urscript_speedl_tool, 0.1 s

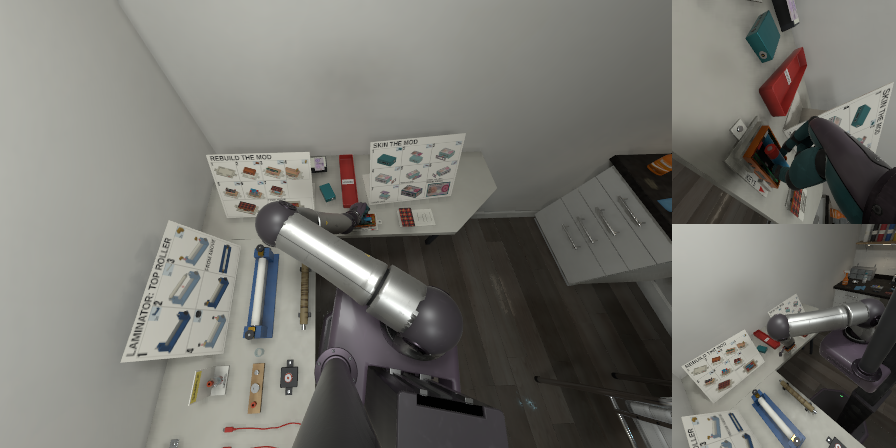R 127 898 482, 55 83 3, -5 0 100, 5, tips 15 32 125, 16 61 126, 6 44 66, -10 42 58, -22 41 53. Base. Camera 1770, 0 89 45, 100 0 0

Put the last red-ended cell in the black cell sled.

speedl(in_tool([0.015, 0.000, 0.016, 0.00, 0.00, 0.00]), a=5)
rq_move(255)
set_thumb([0.000, 0.000, 0.000])
set_index([0.000, 0.000, 0.000])
set_middle([0.000, 0.000, 0.000])
set_ring([0.000, 0.000, 0.000])
set_little([0.000, 0.000, 0.000])
set_base([0.000, 0.000, 0.00])
